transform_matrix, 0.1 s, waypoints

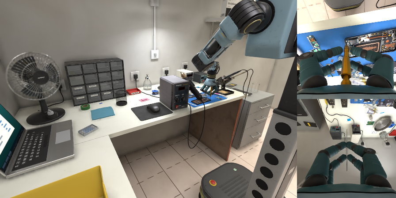R 473 -219 1169, 57 0 -82, 0 100 0, 0, tips 19 -7 130, 19 6 130, -19 9 130, -19 -7 131. L 412 -39 788, -1 0 -100, 17 99 0, 14, tips 19 15 109, 19 -15 109, -19 -15 109, -19 14 109. Base. Camera -331 857 1214, 82 -42 -39, -46 -89 -2
right matrix: -0.820 -0.003 0.572 0.473 -0.002 1.000 0.002 -0.219 -0.572 0.000 -0.820 1.169; gripper: 0.000; thumb: 0.019 -0.007 0.130; index: 0.019 0.006 0.130; middle: -0.019 0.009 0.130; ring: -0.019 -0.007 0.131
left matrix: -0.985 0.170 -0.005 0.412 0.170 0.985 -0.001 -0.039 0.005 -0.002 -1.000 0.788; gripper: 0.014; thumb: 0.019 0.015 0.109; index: 0.019 -0.015 0.109; middle: -0.019 -0.015 0.109; ring: -0.019 0.014 0.109
base: 0.000 0.000 0.000

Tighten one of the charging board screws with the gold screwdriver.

right matrix: -0.818 -0.007 0.575 0.474 -0.006 1.000 0.003 -0.219 -0.575 -0.001 -0.818 1.169; thumb: 0.019 -0.005 0.130; index: 0.019 0.003 0.129; middle: -0.019 0.004 0.129; ring: -0.019 -0.003 0.129
left matrix: -0.990 0.143 -0.004 0.413 0.143 0.990 -0.002 -0.038 0.003 -0.002 -1.000 0.785; gripper: 0.013; middle: -0.019 -0.015 0.108; ring: -0.019 0.015 0.109
base: 0.000 0.000 -0.001
